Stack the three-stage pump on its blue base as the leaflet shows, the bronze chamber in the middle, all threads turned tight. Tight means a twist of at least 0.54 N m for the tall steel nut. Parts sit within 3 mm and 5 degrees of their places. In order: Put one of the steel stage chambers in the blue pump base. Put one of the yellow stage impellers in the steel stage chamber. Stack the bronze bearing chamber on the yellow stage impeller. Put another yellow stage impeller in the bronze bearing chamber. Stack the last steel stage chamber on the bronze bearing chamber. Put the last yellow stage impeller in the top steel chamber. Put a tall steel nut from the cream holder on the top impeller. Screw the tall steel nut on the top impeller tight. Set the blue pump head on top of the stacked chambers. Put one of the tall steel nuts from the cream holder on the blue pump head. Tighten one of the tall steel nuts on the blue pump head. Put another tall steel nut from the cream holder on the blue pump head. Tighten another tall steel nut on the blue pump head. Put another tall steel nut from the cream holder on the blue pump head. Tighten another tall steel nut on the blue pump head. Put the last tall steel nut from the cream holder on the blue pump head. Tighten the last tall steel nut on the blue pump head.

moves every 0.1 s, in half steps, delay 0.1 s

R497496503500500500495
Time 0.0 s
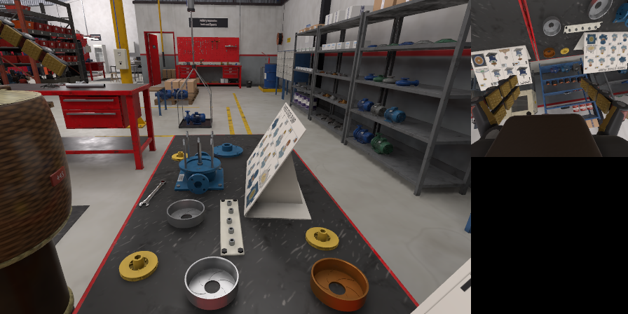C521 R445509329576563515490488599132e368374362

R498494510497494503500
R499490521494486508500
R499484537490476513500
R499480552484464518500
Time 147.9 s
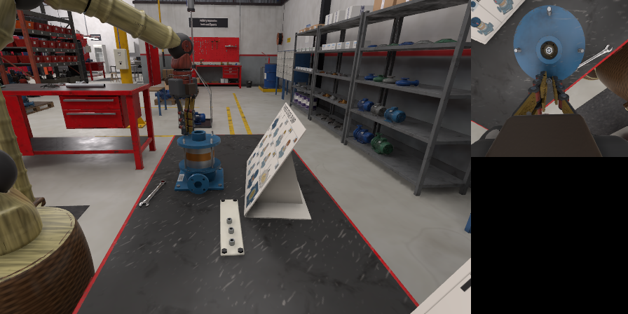C521 R456565482500600499430500428012e382464413

R498496501503618500500
R498496501502618499500
R500496500503618500500
R500496500503612500510
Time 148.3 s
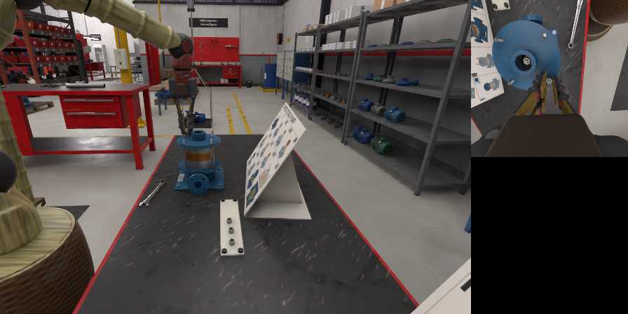C521 R456565482500600500400500507012e383464413

R500496500503580500508
R500496500500542500500
R499496498500508500500
R497498497500482500500
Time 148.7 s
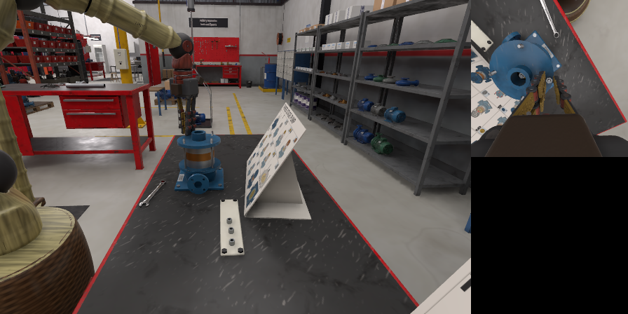C521 R457565482500600500415500552022e383464414

R497496497502440499500
R497496497499404498500
R497496497499386498500
R496498498500384500500
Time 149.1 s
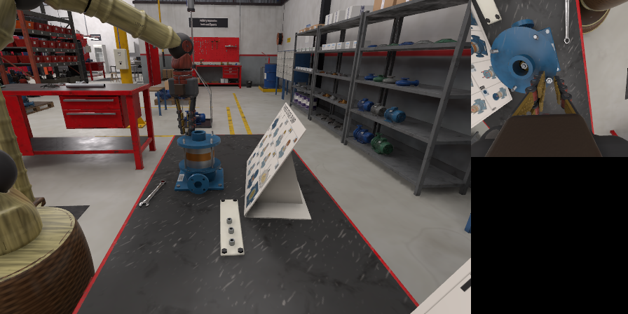C521 R456565482500600500400500506020e383464413

R497496497500382500500
R497496497499382498500
R497496497499384498500
R497498497499384498500
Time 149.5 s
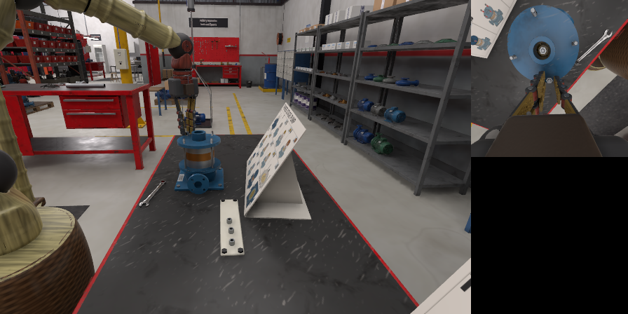C521 R456565482500600500430500428020e383464413

R497496497500382500500
R497496497500382500500
R500496497499384498500
R500498497499384498500
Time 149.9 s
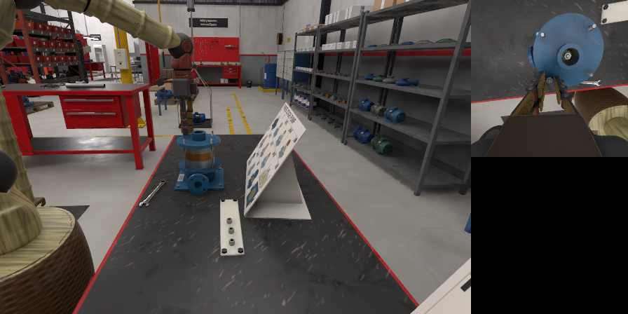C521 R456565482500600501508501400020e382464413

R497496497499384498500
R497496497499384498500
R497496497499382498500
R500498497499382498500
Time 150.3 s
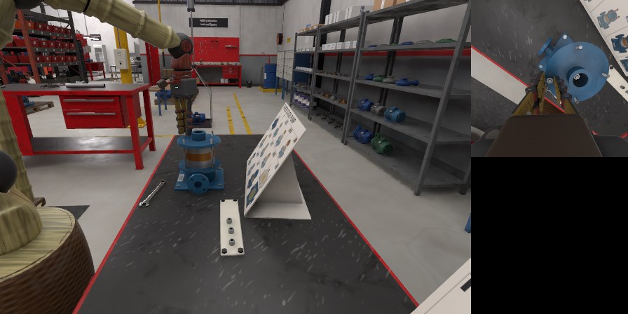C521 R456565482500600500580500440020e382464413

R500496497499384498500
R500496497499384498500
R499496498499382498500
R499496498500382500500
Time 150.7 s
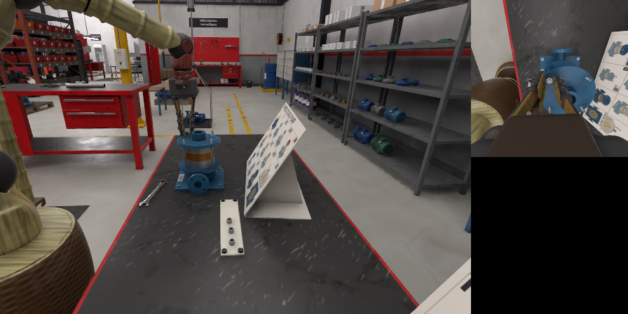C521 R457565482500600500598500522020e382464413

R499496498500384500500
R499496498499384498500
R499498498499384498500
R497496500499384498500
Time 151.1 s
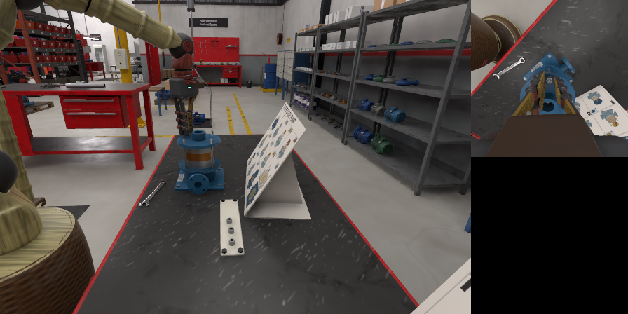C521 R457565482500600500548500588020e383464413

R499496498499382498500
R499496498499388498489
R499496498500422500500
R497496500500458500500
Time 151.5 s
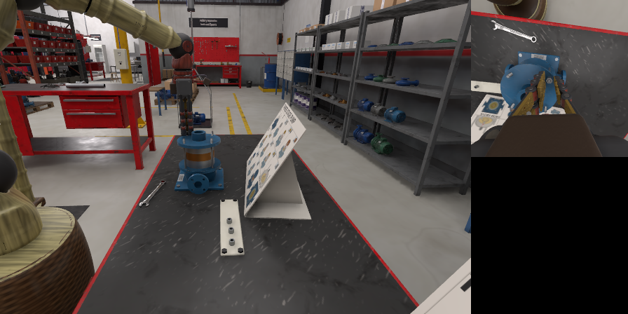C521 R457565482500600500469500595020e383464413

R497496497502482499500
hold
R497496497
hold
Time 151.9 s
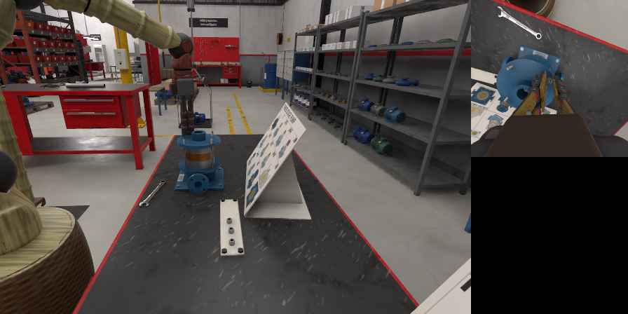C521 R457565482500600500458500591013e383464413

hold
R499496498500500500496
hold
hold
R499496498501548502500
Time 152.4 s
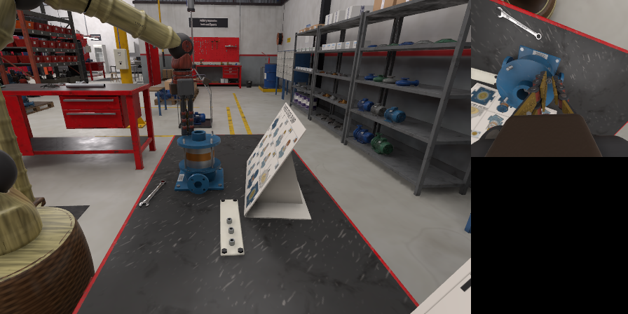C521 R457565482500600500458500591012e383464413

R499496498501596502500
R497496497501618502500
R497496497500618500500
R497496497501618502500
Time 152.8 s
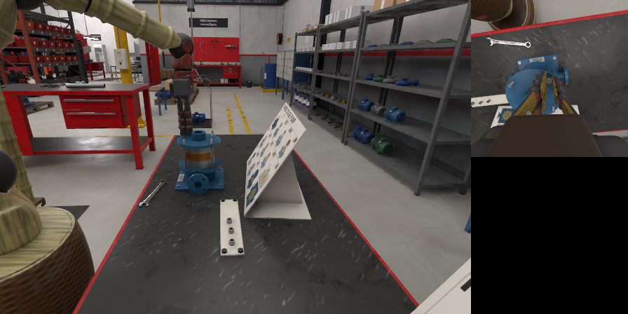C521 R457565482500600500523500597012e383464413

R497496497501618502500
R497496497501620502500
R497496497501620502500
R496496495503618500500
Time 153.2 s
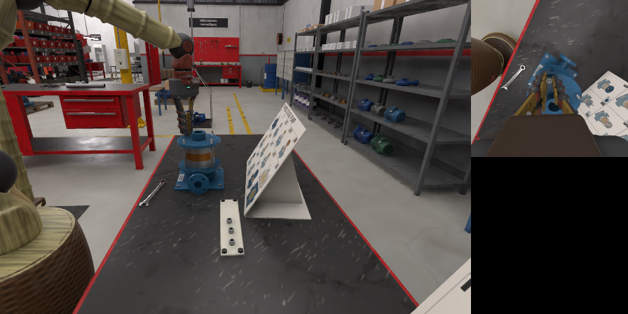C521 R457565482500600500583500555012e383464413

R495496497501618502500
R496496498501618502500
R496496498501618502500
R496498498501620502500
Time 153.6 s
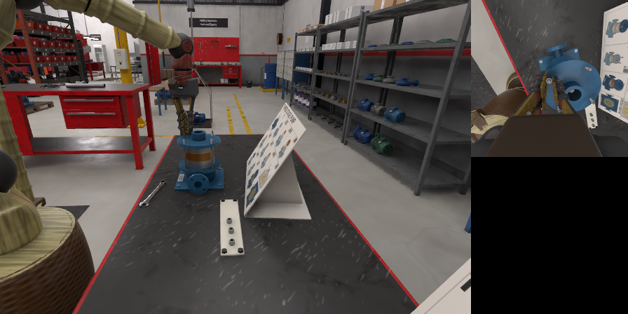C521 R457565482500600500596500472012e382464413

R496498498501620502500
R494498499501618502500
R494498499503618500500
R496498501504618502500
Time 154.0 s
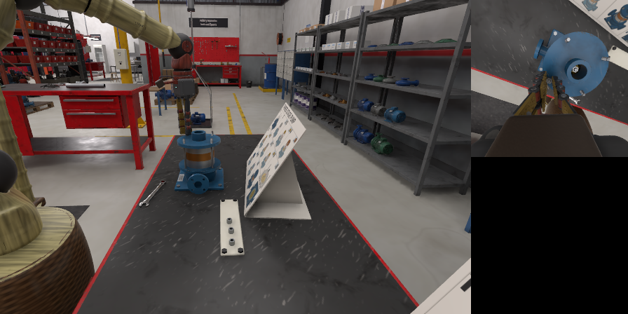C521 R457565482500600499541499409012e383464413

R496498501504618502500
R496496501501618502500
R497496500503618500500
R497496500503620500500
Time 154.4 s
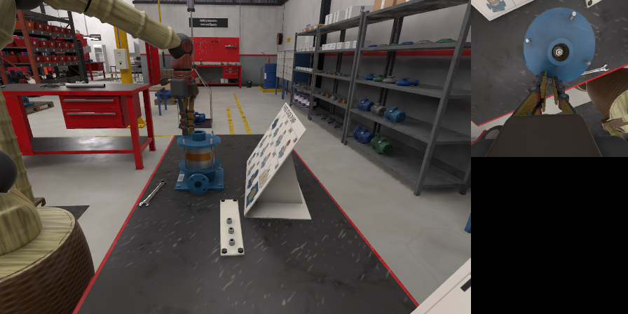C521 R456565482500600499448500415012e383464413

R498496501503620500500
R498496501503618500500
R498496501503618500500
R500496500503618500500
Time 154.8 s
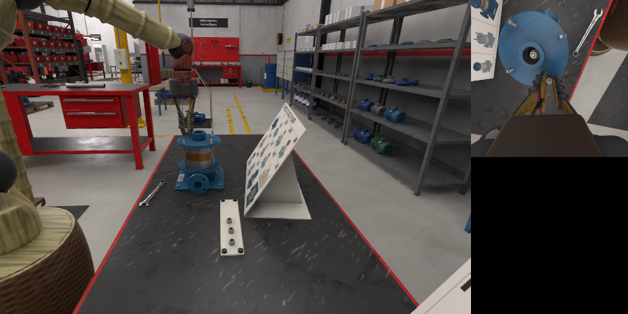C521 R456565482500600500403500475012e383464413

R500496500503612500510
R500496500503580500508
R499496498503542500500
R499496498502508499500
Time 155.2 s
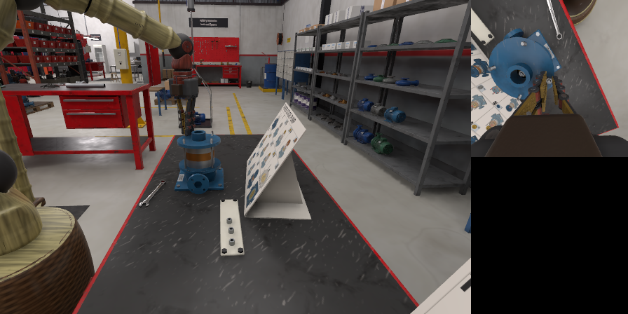C521 R456565482500600500412500548012e383464413

R499496498500480500500
R499498498500440500500
R499498498500404500500
R497496497499386498500
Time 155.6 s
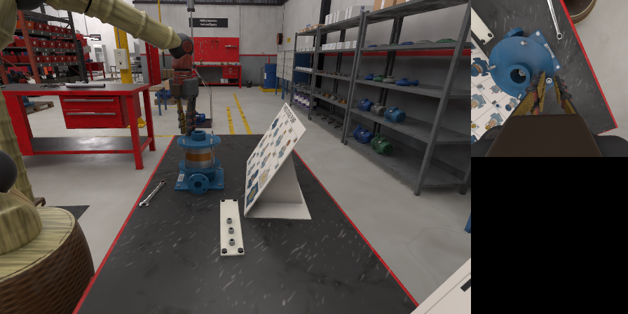C521 R457565482500600500406500535020e383464413

R495496497499384498500
R495496497499384498500
R497496497500382500500
R500496497500382500500
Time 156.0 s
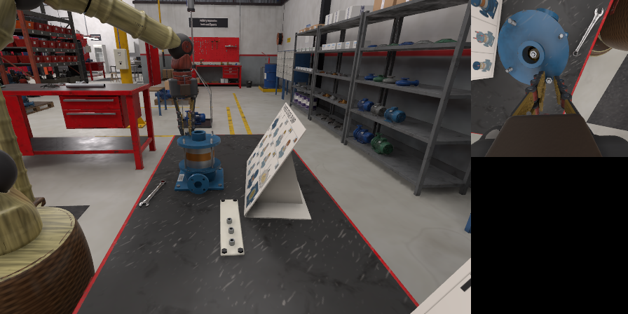C521 R456565482500600500411500454020e383464413

R499498496499384498500
R497498497499384498500
R497496497499382498500
R497496497500382500500
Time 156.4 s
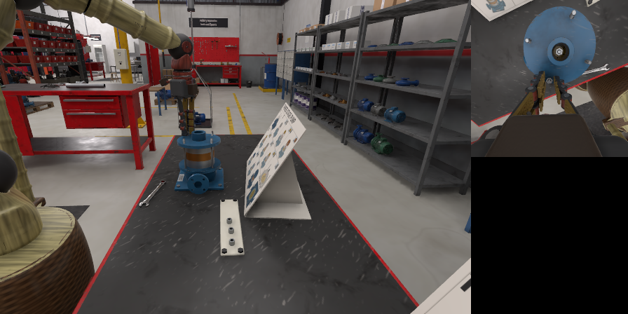C521 R456565482500600500476500403020e382464413

R497496497500384500500
R500496497499384498500
R500496497499384498500
R499496498499384498500
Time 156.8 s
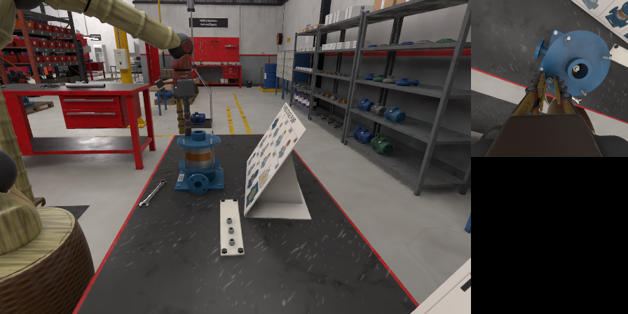C521 R456565482500600500558500418020e383464413

R497496497499382498500
R497496497499382498500
R500498497499384498500
R502498499499384498500
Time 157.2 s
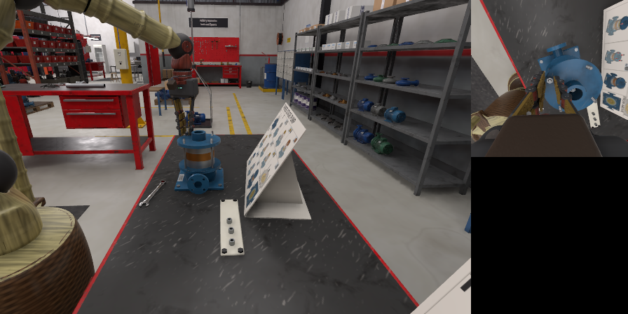C521 R456565482500600500600500490020e382464413

R499496498500384500500
R499496498500382500500
R499496498499382498500
R499496498499384498500
